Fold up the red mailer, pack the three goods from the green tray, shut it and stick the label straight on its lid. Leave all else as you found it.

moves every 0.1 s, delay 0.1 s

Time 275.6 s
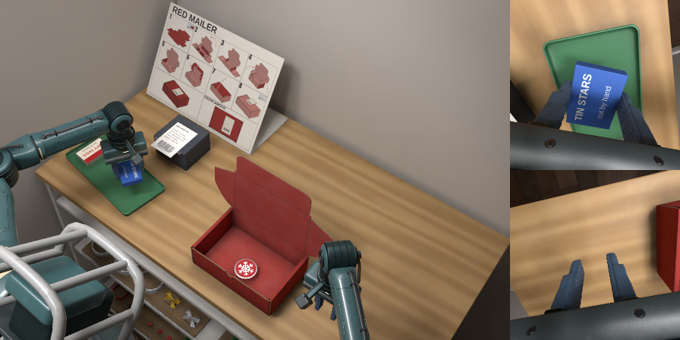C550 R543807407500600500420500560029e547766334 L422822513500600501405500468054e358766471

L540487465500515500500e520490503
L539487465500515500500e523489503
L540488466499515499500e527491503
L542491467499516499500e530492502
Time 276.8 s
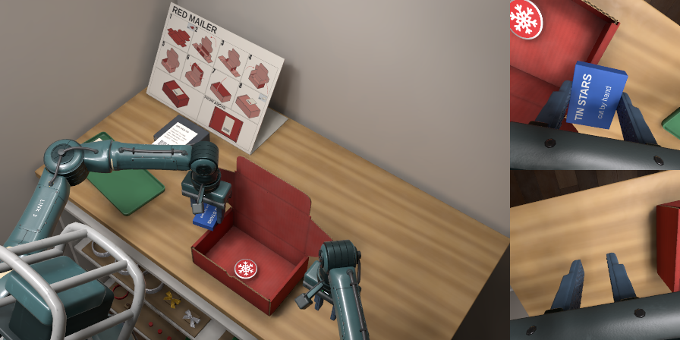C550 R543807407500600500420500560029e547766334 L477814473499600500408499539054e400759471

L546503472500509499500
L546503472500508500500e546502476
L546503472500508500500e545503472
L546503472500507499500e545505468
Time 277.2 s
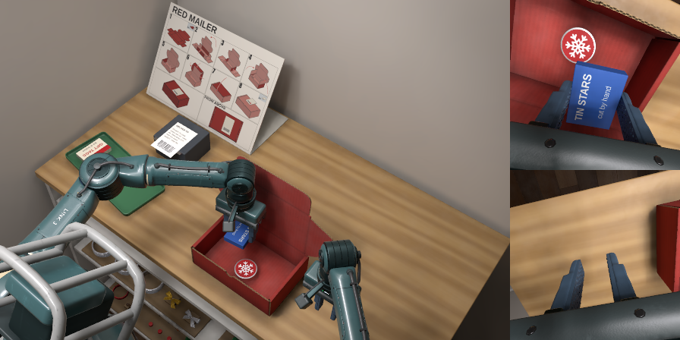C550 R543807407500600500420500560029e547766334 L500815459499600500415500552054e425761459

L546504471500507499500e544507462
L543504474500507500500
L527502484501505500500
L509500495
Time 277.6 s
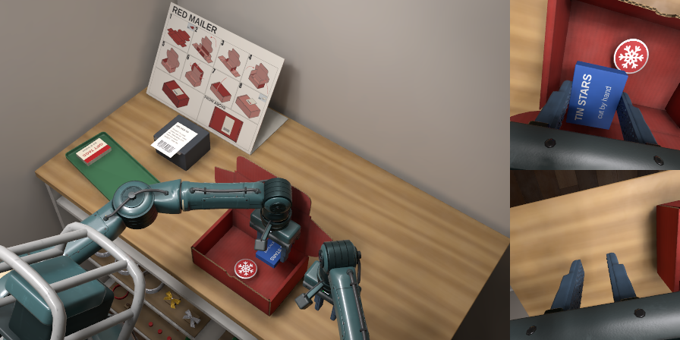C550 R544808407500600500420500560029e547766334 L517816449499600500420499560054e442764443

L500499502500500499500
hold
L500503500
L500519500
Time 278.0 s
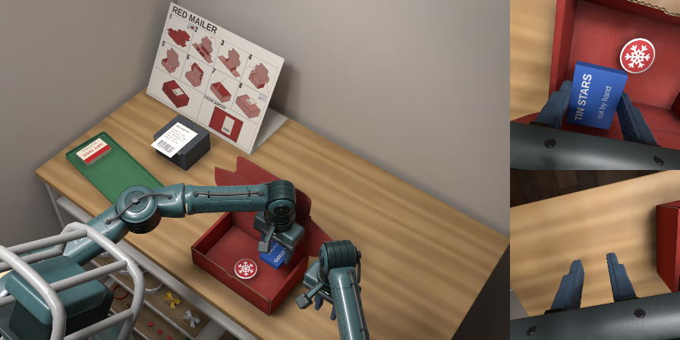C550 R543807407500600500420500560029e547766334 L517816449500600500420500560054e442764443

L499536500
L499543500
L500540500
L500529500
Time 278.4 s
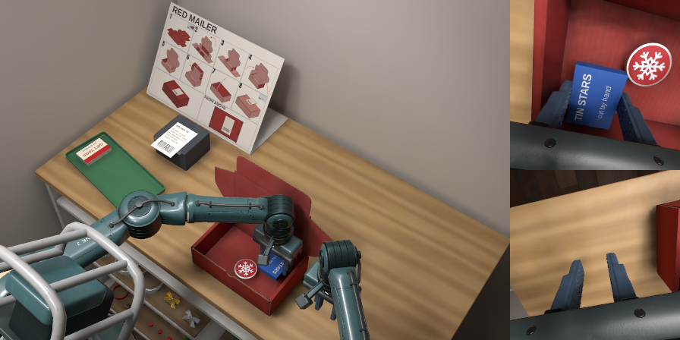C550 R543807407500600500420500560029e547766334 L517833449500600500420500560054e442773445

L500518500
L500509500
L500503500500500500510
L500501500500500500507
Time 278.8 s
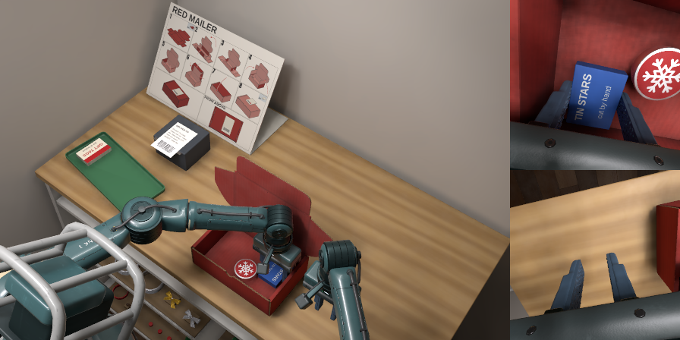C550 R543807407500600500420500560029e547766334 L517838449500600500420500560056e442776445

hold
hold
Re500500500 L500496500e500494500
L500477500e500483500
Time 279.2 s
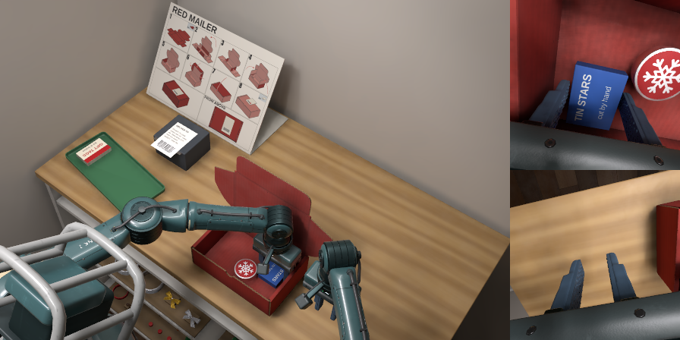C550 R543807407500600500420500560029e547766334 L517838449500600500420500560061e442775445

L500457500500500500504
L496448502
L490452506
L477468515500501500500
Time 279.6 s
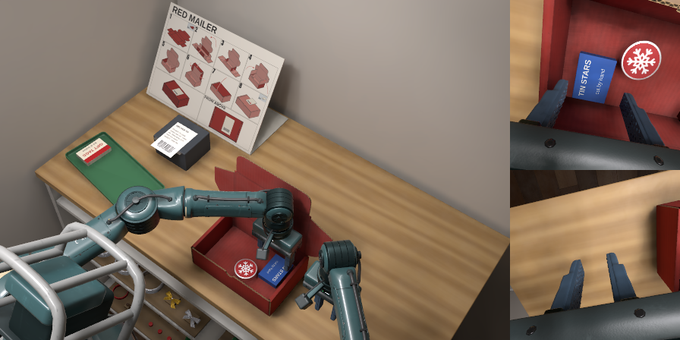C550 R543807407500600500420500560029e547766334 L516821450500600500420500560065e441767445

L463485523501501499500e463484536
L455495528
L454498528
L455499528500501500500
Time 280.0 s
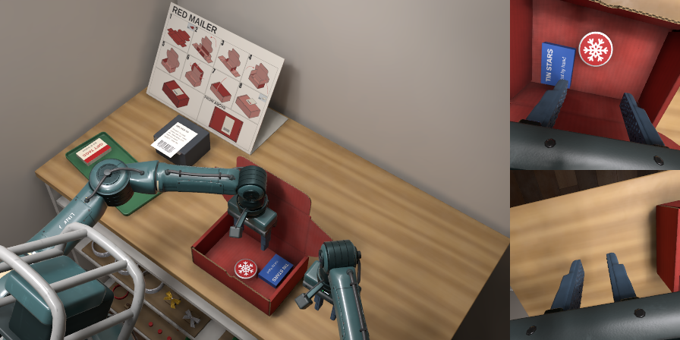C550 R543807407500600500420500560029e547766334 L497814461501600501421500561065e421760462

L455499528501501500500e453497524
L454499528501501500500e454497520
L454500528501501500500e454498516
L455500528e454501513
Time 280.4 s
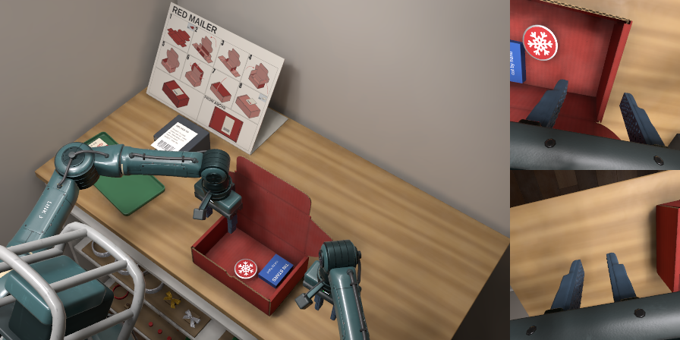C550 R543808407500600500420500560029e547766334 L477814473502600503422500562065e401759471

L455499528501501499500e454501510
L455500527501502499500e454502507
L455501528502502499500e455504504
L455502529e457505501
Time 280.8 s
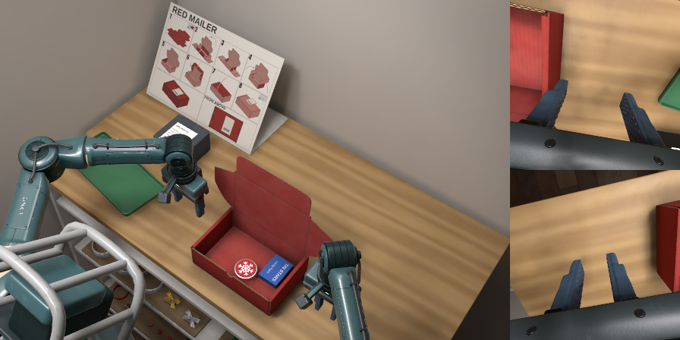C550 R543807407500600500420500560029e547766334 L460813483504600504423501564065e385760474

L456502530501501500500e460507499
L458502532501501499500e463506497
L459503533502501499500
L460504534
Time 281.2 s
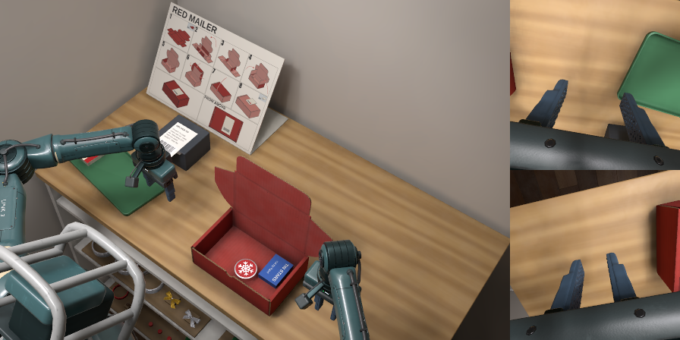C550 R543807407500600500420500560029e547766334 L439815498506600506424501565065e364763472

L460505535501501500500
L460505536
L461505536501501500500
L461505536501501500500e485502495
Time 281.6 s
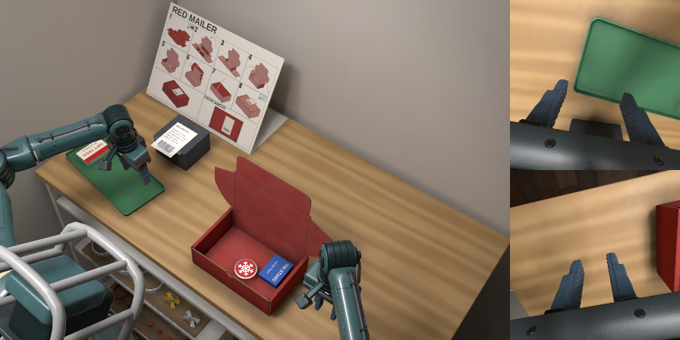C550 R543807407500600500420500560029e547766334 L424816511507600507425501566065e356766471

L461505536501501499500
L461504536
L461505535501501500500
L462505535502501500500
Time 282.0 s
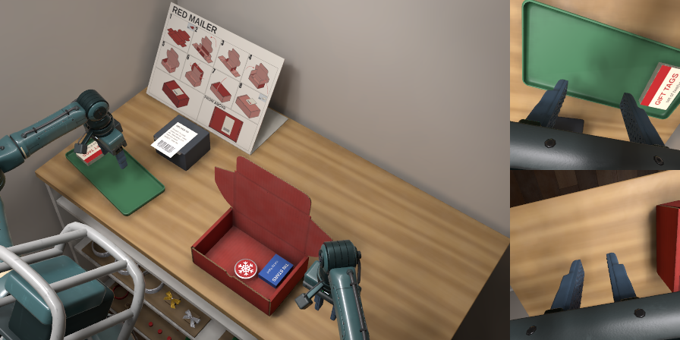C550 R543807407500600500420500560029e547766334 L407818527508599508426501567065e350767469

L461505536502501499500
L461505536
L464505533e513500504
L479503520501500500500
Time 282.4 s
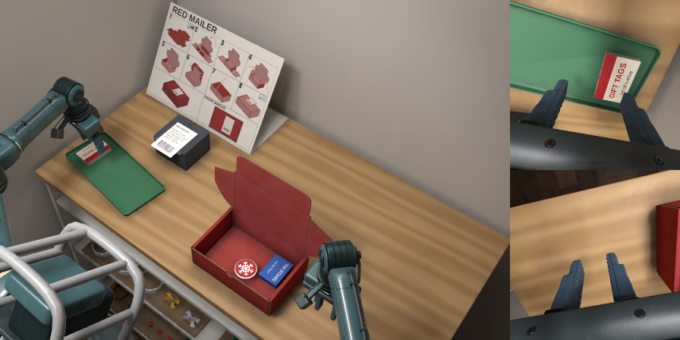C550 R543808407500600500420500560029e547766334 L389821544510599509427501568065e353769470

L494499507
hold
hold
hold
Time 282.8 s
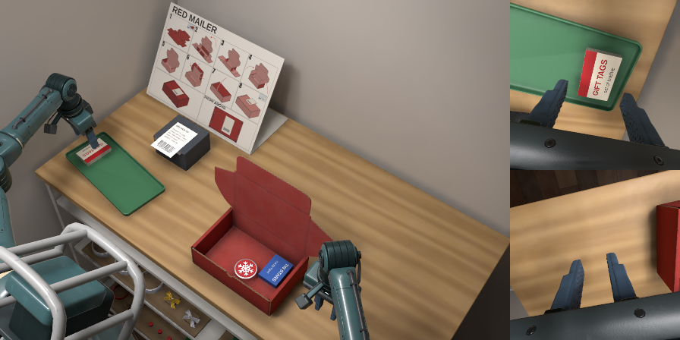C550 R543807407500600500420500560029e547766334 L387821546510599510427500568065e354769470

L500500500
L501508502
L502522505
L502530505
L502528504
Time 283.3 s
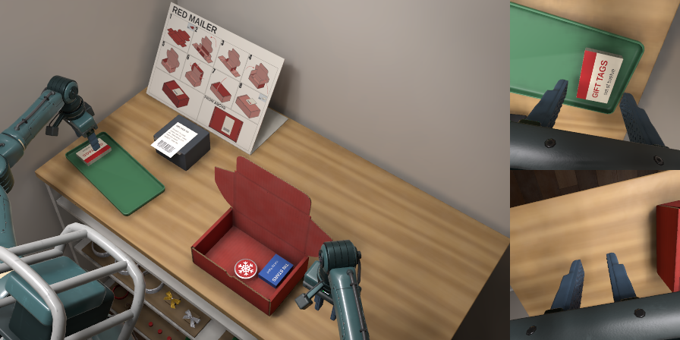C550 R543807407500600500420500560029e547766334 L388827547510599510427500568065e356772471

L502523503
L502520503
L501515502
hold
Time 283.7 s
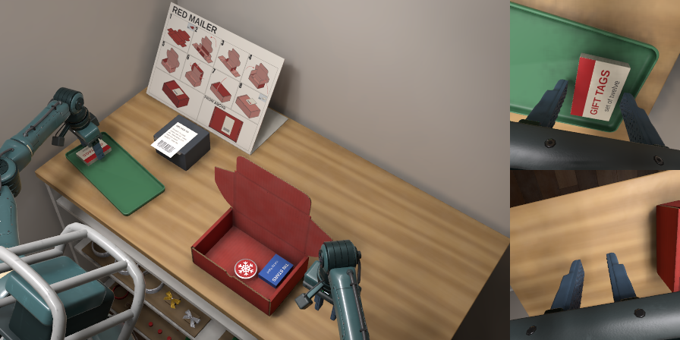C550 R543807407500600500420500560029e547766334 L388836548510599510427500568065e358775472

L500501500
L500500500500500500495
hold
L500500500500500500495
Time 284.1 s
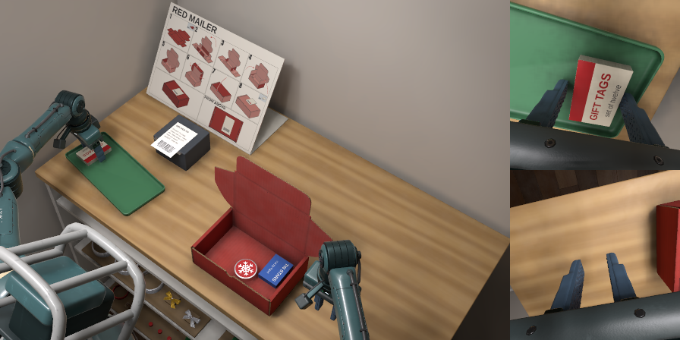C550 R543807407500600500420500560029e547766334 L388838549510599510427500568060e358776472

L500500500500500500495
L500500500500500500495
L500500500500500500495
hold
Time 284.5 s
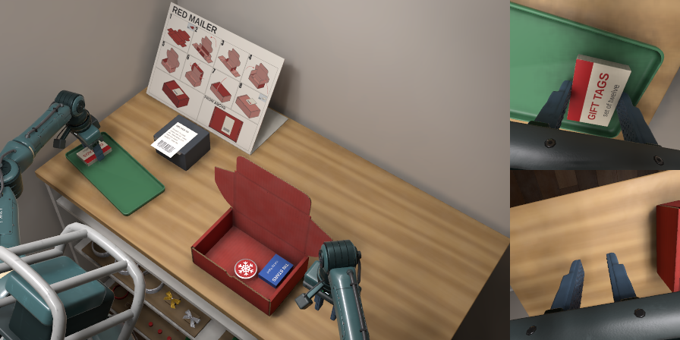C550 R543807407500600500420500560029e547766334 L388838549510599510427500568054e358776472

L500500500500500500495
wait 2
L503481497
L508464492
L520467480e485483494
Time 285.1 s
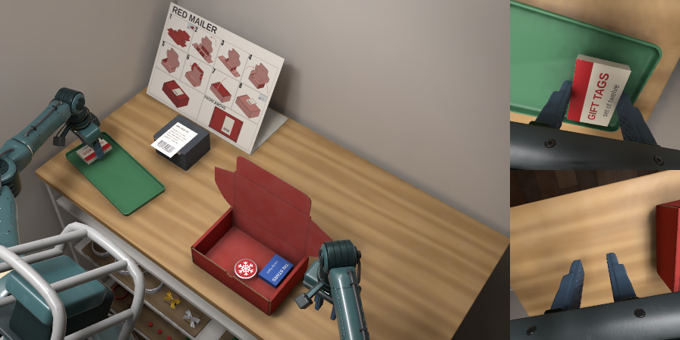C550 R543807407500600500420500560029e547766334 L390830547510599510427500568053e356773471

L532481469e484488494
L538489463500499500500e487491495
L539490462
L539491461
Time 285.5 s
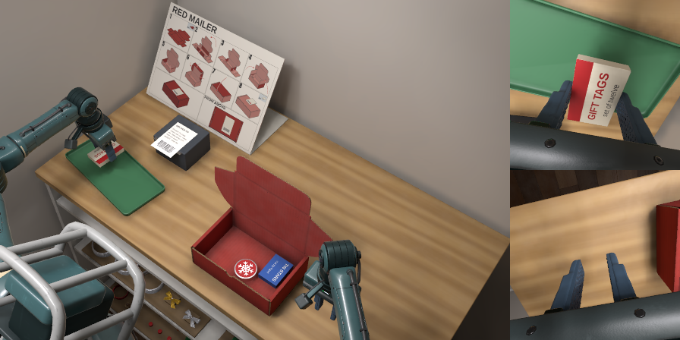C550 R543808407500600500420500560029e547766334 L405824532509599511426499568053e350769469

L540490462499499499500
L540491462
L540491461500499500500
L539491461500499500500e513493504
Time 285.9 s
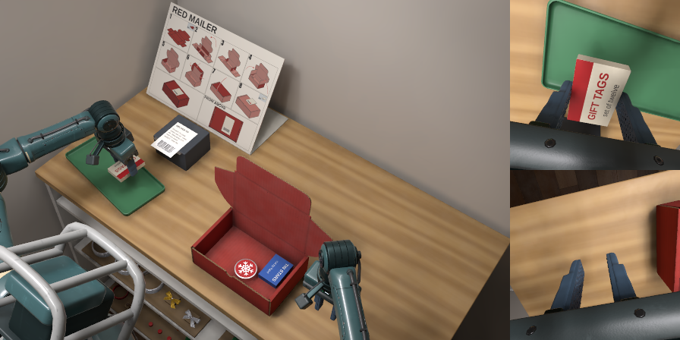C550 R543807407500600500420500560029e547766334 L420820518510599511426500567053e351768469

L539491462e518490505
L540491462499499500500e521490505
L540491462e523492505
L541492463500499499500e528492505
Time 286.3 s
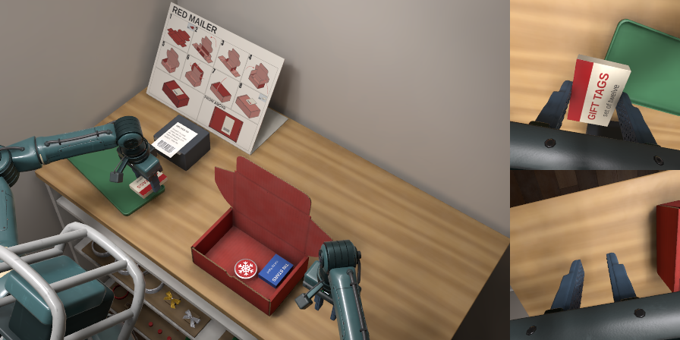C550 R543808407500600500420500560029e547766334 L439816499509599511424500565053e362764472

L543493465500499499500e534492505
L545496467500499500500e540493504
L546498469499498500500e543494502
L547499471e544494499
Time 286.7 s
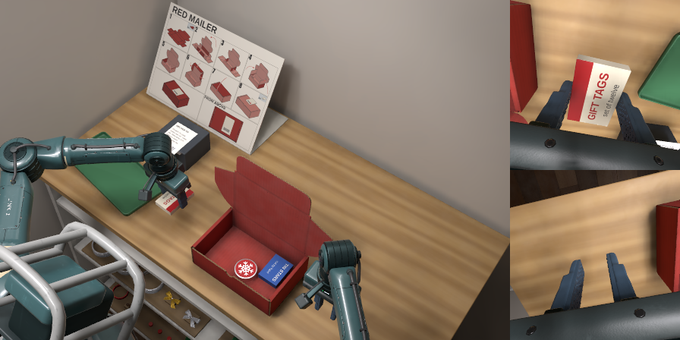C550 R543808407500600500420500560029e547766334 L458814485508599511423500564053e378760474

L548500472500498499500e547494496
L549502474
L549504475500499499500
L550505477500498499500
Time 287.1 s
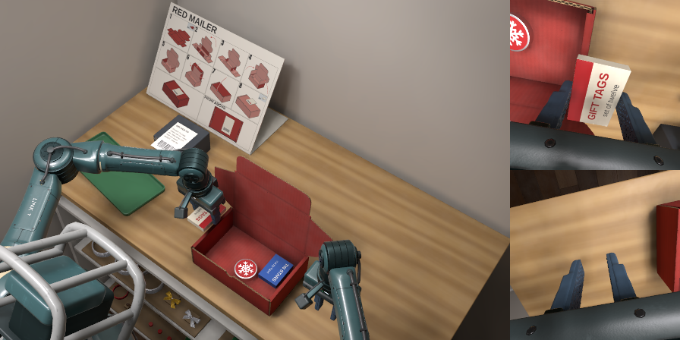C550 R543807407500600500420500560029e547766334 L476814475508599511422500562053e394759472

L547505479
L529504487500499500500
L510501496
L500499501
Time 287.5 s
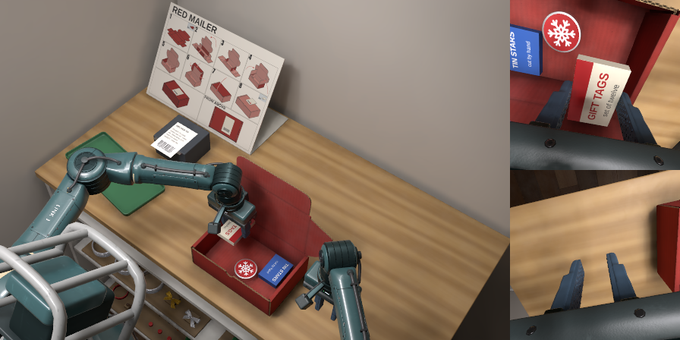C550 R543807407500600500420500560029e547766334 L492816467508599511420500560053e413761467

hold
hold
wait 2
L500500501
hold
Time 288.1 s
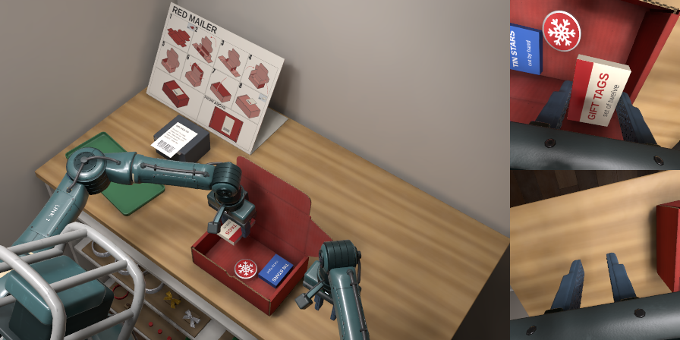C550 R543807407500600500420500560029e547766334 L492816468508599511420500560053e412761467

hold
hold
L499519499e500505501
L499537499e501512502
L500544500
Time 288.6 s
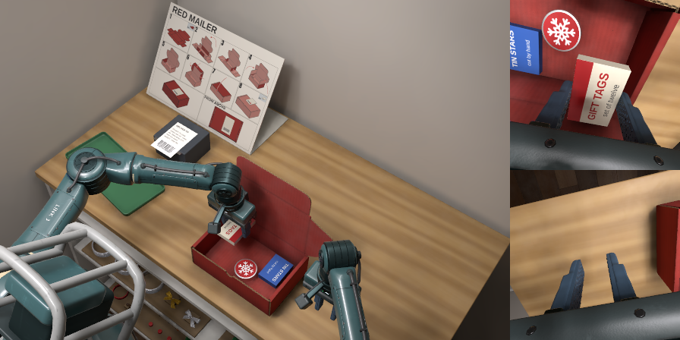C550 R543807407500600500420500560029e547766334 L492819468508599511420500560053e412761467

L500540500
L500530499
L500519499
L500509500
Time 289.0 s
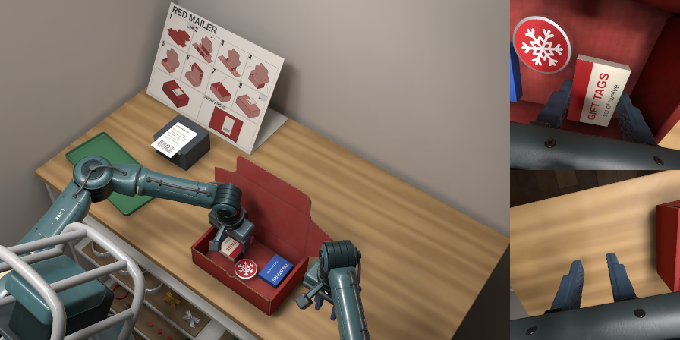C550 R543807407500600500420500560029e547766334 L492836467508599511420500560053e413770468

L500503500500500500510
L500499500500500500507
hold
hold
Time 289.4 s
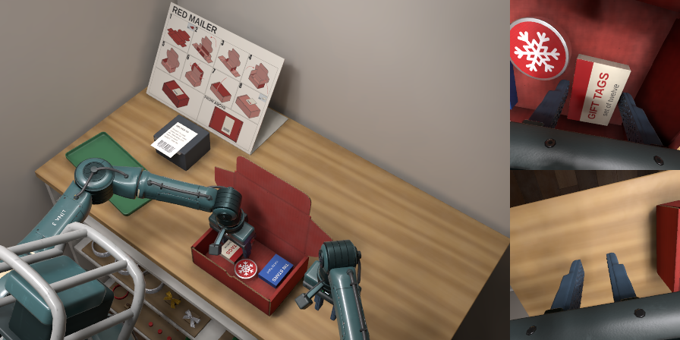C550 R543807407500600500420500560029e547766334 L492838467508599511420500560060e413770468

L500496500
L500477500
L499456500500501500495
L496446501500502498500e489473501
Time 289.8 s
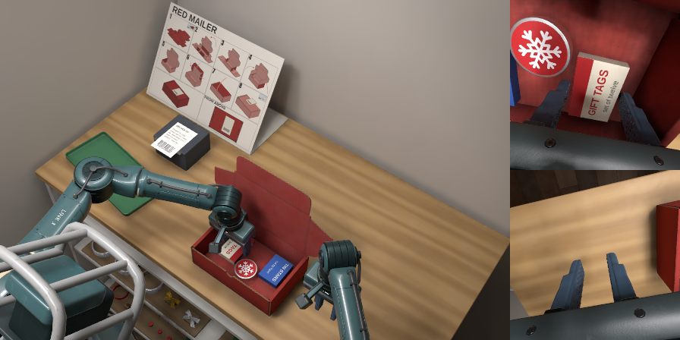C550 R543808407500600500420500560029e547766334 L492831467508599511420500560056e412766468

R500499501500499500507 L491449503501505497495e482474503
R501493505502493500500 L481462506501510495500e469482508
R501487510504486501500 L473477508502514493495
R501484512505483501500 L469484509502516491500
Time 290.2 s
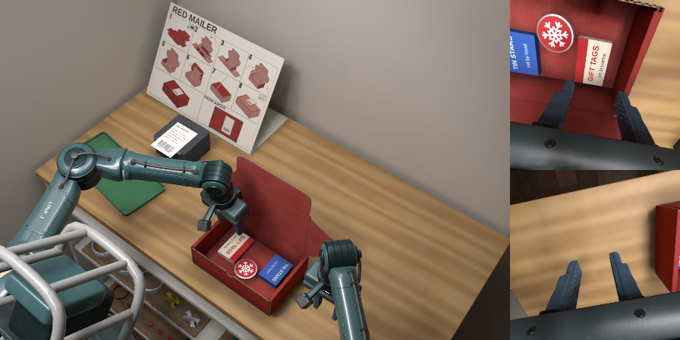C550 R544806408500600501418499557036e547766334 L488813469514598511426503567050e405759469

R501484512505482500500 L470486510502517491495
R501484512505482500500 L472487511502517491500
R502484512505482501500 L474487512502517491495
R502484512505483501500 L477487515501516491500
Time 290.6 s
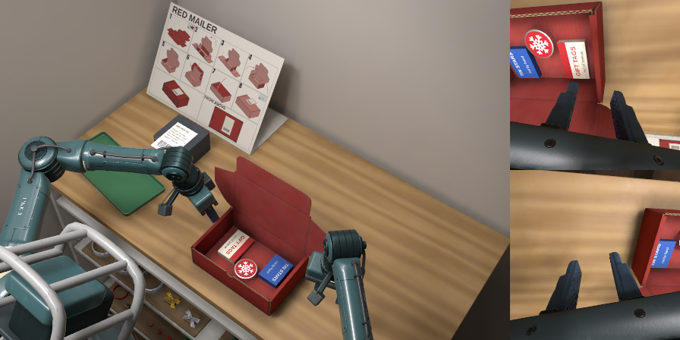C550 R544798413497600509405495529036e546764338 L473806473532594508448510585036e378761474

R501484512505483501500e498493506 L480487517501516492500
R501484512505482500500 L483487519502517492500
R501484511505482500500 L486487520502517491500
R500484511505482501500 L487487521502517491500
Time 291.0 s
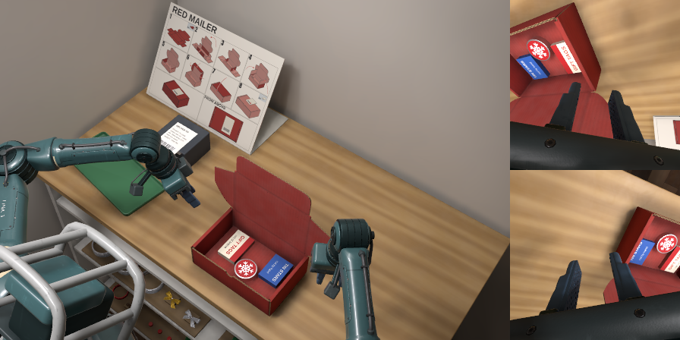C550 R545791419494599515400493503036e545762341 L465800481546589501473513595035e365765473

R501484512505483501500 L488487522502516491500
R501486514505483500500 L490488521502516491500
R501488516505482500500 L493489520502517491500
R501489518506482501500 L500491517502517491500
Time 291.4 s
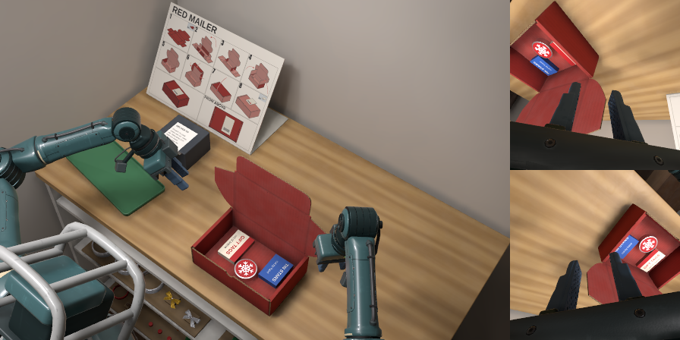C550 R545785424488597520403493476036e544760346 L460794490557582491498512599035e360769472

R501492520505482501500 L507494515502517491500e511502503
R501496524505483501500 L515498512502517491500
R501498528505483500500e489495526 L522500510502517491500
R502501530505482500500 L526502508502517491500
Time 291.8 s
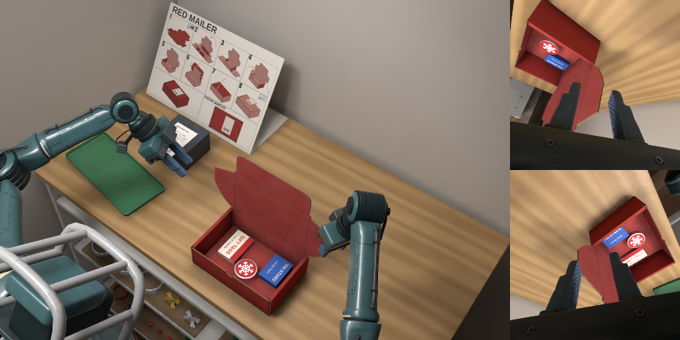C550 R546782434481595523413494451036e540759356 L465792496563574477525508596035e367770474

R501502529505483500500 L526503507502515491500
R500502519504490500500 L516503504502509495500
L506500501501503498500
hold
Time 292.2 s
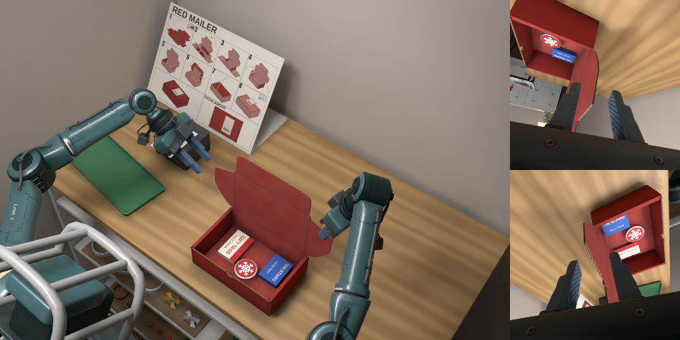C550 R546783444476594524425497434036e535758365 L473793498565569467543503590035e376773475

hold
R498514504 L508511496
R495527507 L516520490
R494533509 L521524487
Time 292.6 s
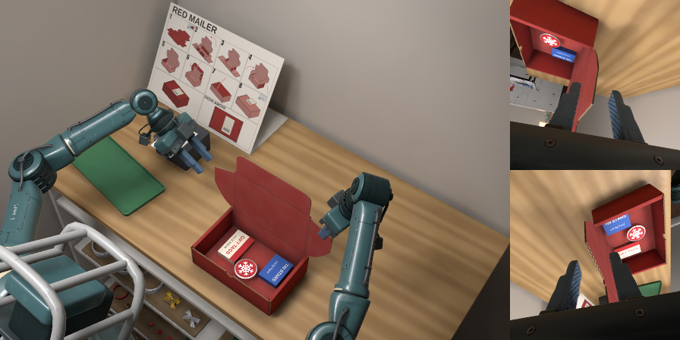C550 R545784444476594524424498435036e536760365 L474794498566568468542502591035e377773475

R494529508500500500495 L518522488501500500495
R495519504500503500500 L509514490501497500500
R496507499500506500500 L500505493500494500495
R495499495500509500495 L496499493500491500500
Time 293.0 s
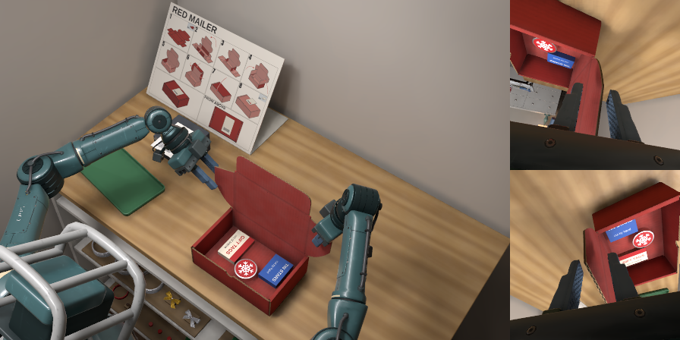C550 R543796447477594524423498436031e537766365 L482803493566569469541502591030e379777475

R495499495500511500500e506497487 L496499492500489500495
R495500496500514500495 L497499492500486500500e480491498
R495499497500516499500 L498499493501484500495e481490498
R495499497500517499495 L499499493501483500500e485492498
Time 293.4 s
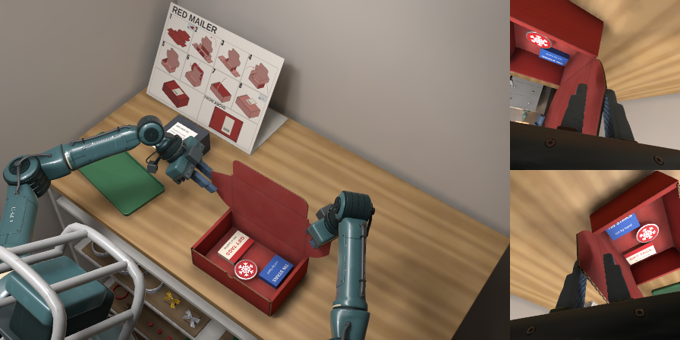C550 R541796445482594529412498452021e540765358 L480803489570569483522502598017e369774475

R495500497500517500500 L499500493501483500495e488493498
R495500497501517500495 L500499493501483499500e490491498
R493500498501517499500 L500499492501483499497e492490498
R493501499501517499497 L501499491500483499500
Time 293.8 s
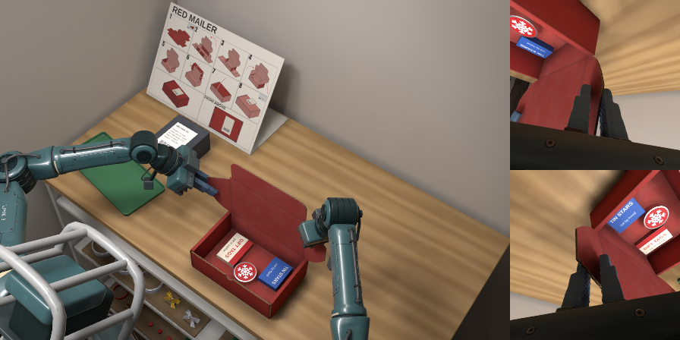C550 R539796444491594533403499476012e542765354 L479803486573569502497500600011e364771474

R492501499501517499500 L501499492501483498497
R493501499502517499497 L502500492501483498500
R494501498502517499500 L502500493501482498497
R495501498502517499497 L502500493501482498500
